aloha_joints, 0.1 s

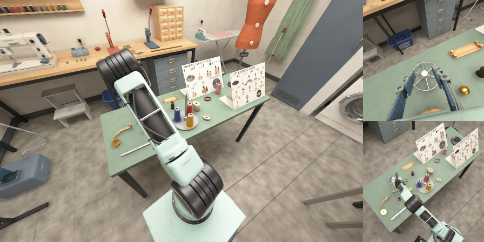R joints -6 49 -20 94 -14 -5 -146, 741 -143 108, 66 -25 -71, -35 -94 0, 54. Torso joints 350. Base. Camera -17 87 705, 53 -41 -74, -61 -79 0
[-0.107, 0.864, -0.342, 1.645, -0.241, -0.089, -2.551, 0.39, 0.350, 0.000, 0.000, 0.000]

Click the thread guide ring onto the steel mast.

[-0.097, 0.875, -0.332, 1.637, -0.249, -0.097, -2.554, 0.39, 0.350, 0.000, 0.000, 0.000]
